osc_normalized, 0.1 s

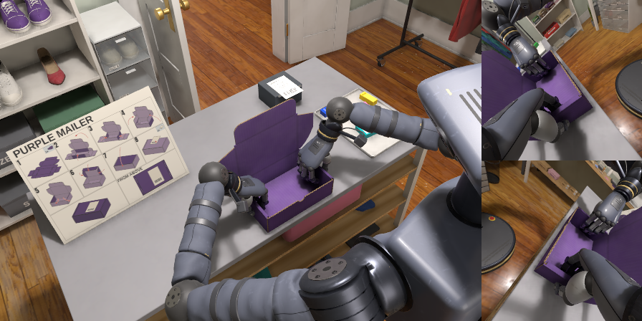R 511 -93 31, 0 -16 -99, -5 99 -16, 9, tips 16 35 123, 22 59 124, 3 60 124, -12 61 121, -27 64 109. L 508 132 32, 0 4 -100, -4 100 4, 4, tips 16 -40 122, 22 -58 124, 4 -59 124, -13 -58 120, -27 -57 109. Base. Camera -120 447 988, 62 -29 -73, -50 -86 -8

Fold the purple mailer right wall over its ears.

[-0.002, 0.002, -0.002, 0.000, 0.000, 0.000, 1.00, 0.000, 0.000, 0.000, 0.000, 0.000, 0.000, 0.000, 0.000, 0.000, 0.000, 0.000, 0.000, 0.000, 0.000, 0.000, 0.000, 0.000, 0.000, 0.000, 0.000, 0.000, 0.99, 0.000, 0.000, 0.000, 0.000, 0.000, 0.000, 0.000, 0.000, 0.000, 0.000, 0.000, 0.000, 0.000, 0.000, 0.000, 0.000, 0.000, 0.000]
